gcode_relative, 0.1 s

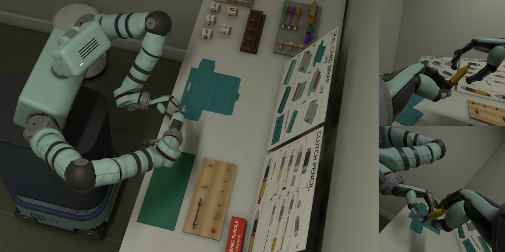R 536 -32 161, -7 59 -80, 15 80 58, 30, tips 13 18 104, 17 60 105, 3 60 105. L 528 3 120, 80 -47 -38, -60 -63 -49, 10, tips 13 -27 105, 18 -50 105, 4 -50 105. Base. Camera 791 -1051 1777, -11 52 -84, 97 24 2

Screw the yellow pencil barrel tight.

T1 G91 G1 X0.0 Y0.0 Z0.0 A0.5 B-7.0 C9.8 S29.6
T2 G91 G1 X0.0 Y0.0 Z0.0 A0.0 B0.0 C0.0 S0.0
